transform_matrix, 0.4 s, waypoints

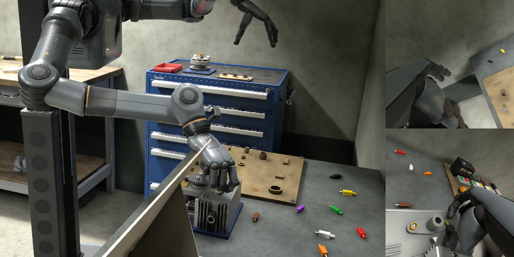R 520 -542 81, 4 -2 -100, 65 -76 5, 4, tips 16 32 107, 25 59 109, 6 44 67, -13 42 59. L 606 -12 363, 0 0 -100, -100 0 0, 96, tips 17 13 122, 29 -106 123, 6 -107 125, -18 -107 121. Base. Camera 523 -1417 522, -7 95 -32, 99 9 4
right matrix: 0.758 0.651 0.042 0.520 0.652 -0.757 -0.024 -0.542 0.016 0.045 -0.999 0.081; gripper: 0.004; thumb: 0.016 0.032 0.107; index: 0.025 0.059 0.109; middle: 0.006 0.044 0.067; ring: -0.013 0.042 0.059
left matrix: -0.001 -1.000 -0.001 0.606 -1.000 0.001 0.000 -0.012 0.000 0.001 -1.000 0.363; gripper: 0.096; thumb: 0.017 0.013 0.122; index: 0.029 -0.106 0.123; middle: 0.006 -0.107 0.125; ring: -0.018 -0.107 0.121
base: 0.000 0.000 0.000

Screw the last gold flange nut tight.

right matrix: 0.103 0.994 0.047 0.523 0.994 -0.104 0.021 -0.541 0.026 0.045 -0.999 0.082; index: 0.025 0.060 0.109; middle: 0.006 0.044 0.073; ring: -0.013 0.040 0.066
left matrix: 0.000 -1.000 -0.001 0.606 -1.000 0.000 0.000 -0.012 0.000 0.001 -1.000 0.363
